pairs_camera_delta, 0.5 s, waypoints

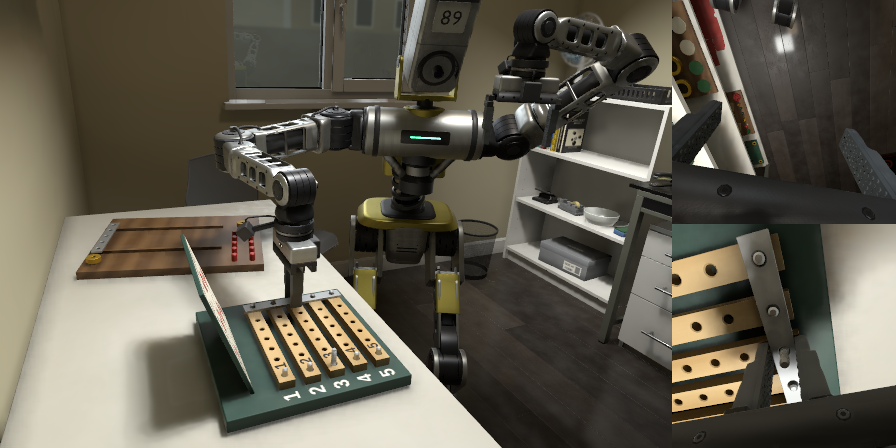R -78 134 888, -4 94 35, -39 -34 86, 21. L 362 -170 969, -4 94 35, 100 5 -2, 110. Base. Camera 486, 4 -94 -35

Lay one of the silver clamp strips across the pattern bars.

R: position x=-3 y=-21 z=-5 rotation rx=+0.1 ry=-0.5 rz=-0.1 grip=+15 | L: position x=+0 y=+0 z=+0 | base forward=+0 left=+0 turn_left=+0.0
